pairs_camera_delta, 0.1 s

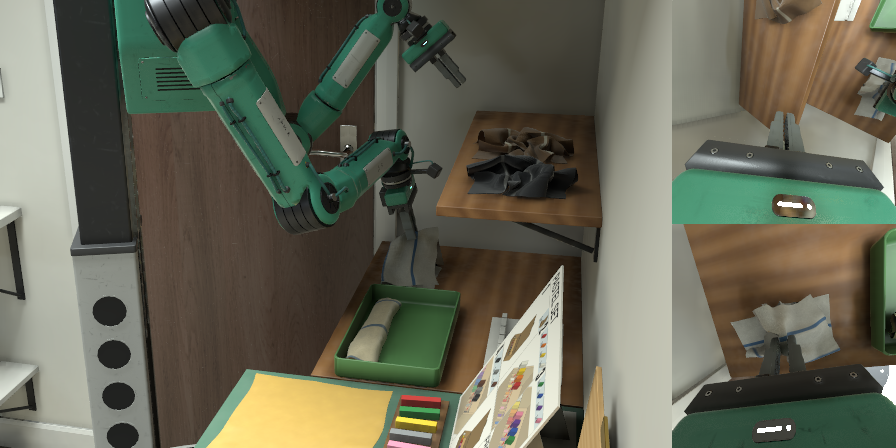R 169 18 2013, 27 89 38, -24 44 -86, 12. L 262 -309 1934, 67 74 11, -72 59 37, 4. Base. Camera 1629, -1 -94 -35

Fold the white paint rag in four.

R: position x=+0 y=-13 z=-10 rotation rx=+2.2 ry=+0.0 rz=-0.1 grip=-5 | L: position x=+0 y=+0 z=+0 rotation rx=+0.1 ry=+0.0 rz=+0.0 grip=+3 | base forward=+0 left=+0 turn_left=+0.0
